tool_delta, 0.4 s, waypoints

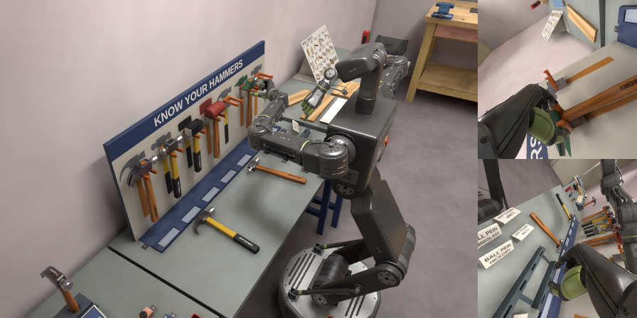R 333 986 1585, -29 94 18, -53 0 -85, 17, tips 15 25 124, 16 69 125, 6 44 75, -10 40 66, -21 39 60. L 65 848 1604, -83 18 53, -53 4 -85, 34, tips 15 -13 124, 15 -81 125, 6 -43 75, -10 -41 66, -21 -39 60. Base. Camera 1186, -1 62 78, 100 2 0

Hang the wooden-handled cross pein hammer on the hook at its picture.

R500500501500500500499t500500500i500500500m500500499r500500499l500500500 L495500527500499500501t500501500i500499500m500500500l500500500 B500500500
